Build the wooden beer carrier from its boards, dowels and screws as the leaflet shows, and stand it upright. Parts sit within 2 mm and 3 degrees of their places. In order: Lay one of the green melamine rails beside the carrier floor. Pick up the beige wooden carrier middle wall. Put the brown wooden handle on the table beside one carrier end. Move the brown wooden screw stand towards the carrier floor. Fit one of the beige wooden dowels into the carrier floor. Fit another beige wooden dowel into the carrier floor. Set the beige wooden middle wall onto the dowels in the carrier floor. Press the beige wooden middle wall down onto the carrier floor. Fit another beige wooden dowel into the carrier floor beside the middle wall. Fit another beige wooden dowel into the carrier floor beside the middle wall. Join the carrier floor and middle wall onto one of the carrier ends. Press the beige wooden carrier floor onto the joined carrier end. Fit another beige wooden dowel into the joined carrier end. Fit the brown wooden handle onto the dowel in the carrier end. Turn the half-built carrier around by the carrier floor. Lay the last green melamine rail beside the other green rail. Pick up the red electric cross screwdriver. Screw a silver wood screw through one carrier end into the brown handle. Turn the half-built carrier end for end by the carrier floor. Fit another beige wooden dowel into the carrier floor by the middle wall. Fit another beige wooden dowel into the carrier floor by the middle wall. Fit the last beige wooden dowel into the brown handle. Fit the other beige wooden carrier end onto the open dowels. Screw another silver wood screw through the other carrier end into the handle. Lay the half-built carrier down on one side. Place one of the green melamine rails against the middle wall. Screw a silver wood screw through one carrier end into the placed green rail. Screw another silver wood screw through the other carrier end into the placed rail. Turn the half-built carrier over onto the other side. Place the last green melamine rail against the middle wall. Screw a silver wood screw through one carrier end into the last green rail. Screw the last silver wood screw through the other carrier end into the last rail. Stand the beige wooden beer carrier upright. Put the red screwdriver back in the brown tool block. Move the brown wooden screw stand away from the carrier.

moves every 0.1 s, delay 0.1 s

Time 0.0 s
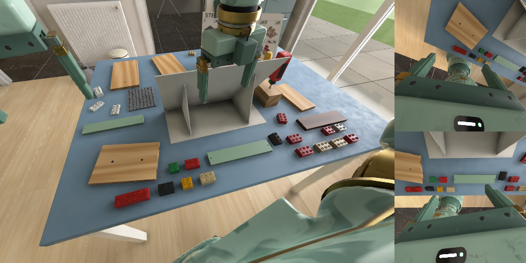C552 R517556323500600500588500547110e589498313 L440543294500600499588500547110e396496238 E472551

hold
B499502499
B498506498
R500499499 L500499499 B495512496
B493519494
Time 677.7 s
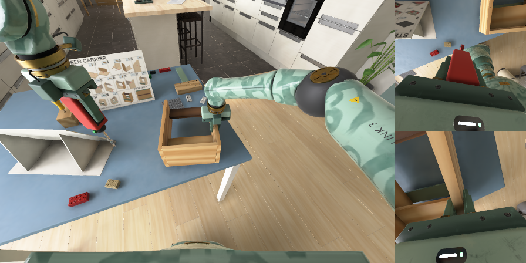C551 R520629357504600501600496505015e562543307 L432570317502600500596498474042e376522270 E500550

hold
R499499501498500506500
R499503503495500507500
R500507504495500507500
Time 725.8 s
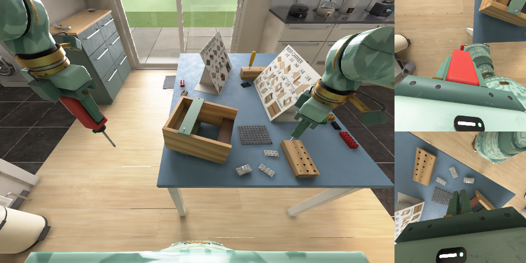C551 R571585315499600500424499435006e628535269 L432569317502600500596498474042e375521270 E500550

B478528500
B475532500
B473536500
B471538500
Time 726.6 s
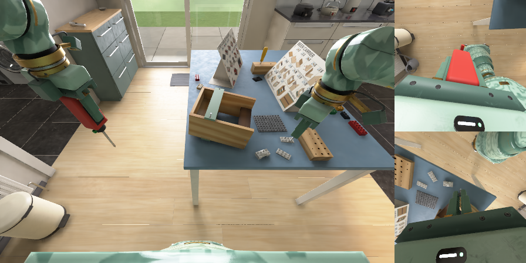C551 R572584315500600500424500435006e630535271 L432569317502600500596498474042e378521272 E500550

B476531500
B480526500
B484520500
B489514500
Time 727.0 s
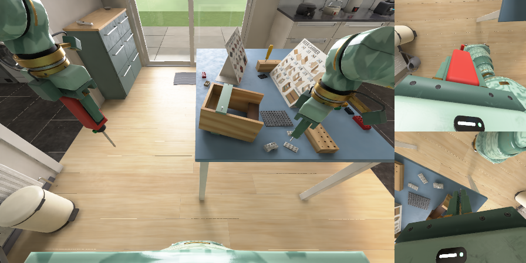C551 R572584315500600500424500435006e629535270 L432569317502600500596498474042e376521271 E500550

B495507500
B499503498
R502501501500500500500 B500504495
B500509490
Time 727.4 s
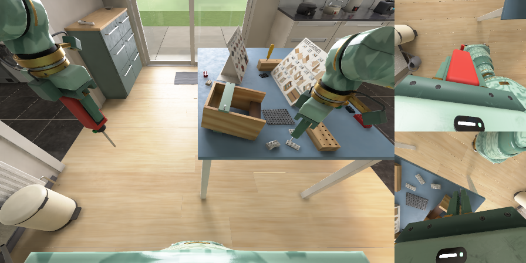C551 R572585315500600500424500435006e628535269 L432569317502600500596498474042e375521270 E500550

B500513485
B501517480
B501521476
B501526471
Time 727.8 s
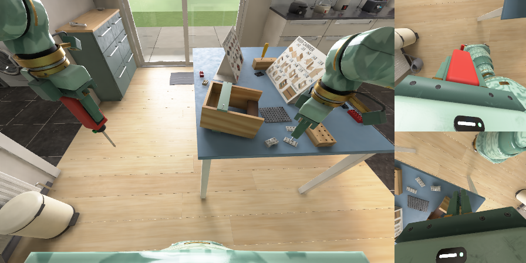C551 R572585315500600500424500435006e628535270 L432569317502600500596498474042e376521271 E500550

B501530467
B501533462
B501537458
B502541454
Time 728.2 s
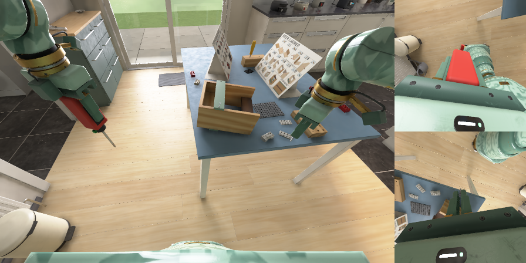C551 R572584315500600500424500435006e629535272 L432569317502600500596498474042e377521269 E500550

B502544450
B502547447
B502550444
B503552440
